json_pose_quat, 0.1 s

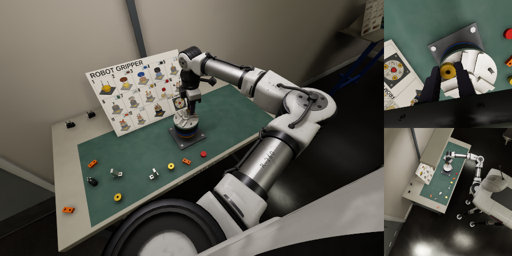R 713 -202 987, 0 0 -100, -100 3 0, 25. Base. Head -21 51. Camera 241 -27 1470, 59 -22 -78, -36 -93 0
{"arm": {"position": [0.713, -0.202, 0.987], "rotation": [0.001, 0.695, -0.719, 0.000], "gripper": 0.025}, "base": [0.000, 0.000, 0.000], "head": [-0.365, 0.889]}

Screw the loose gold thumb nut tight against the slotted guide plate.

{"arm": {"position": [0.712, -0.202, 0.988], "rotation": [0.001, 0.470, -0.883, 0.000], "gripper": 0.000}}
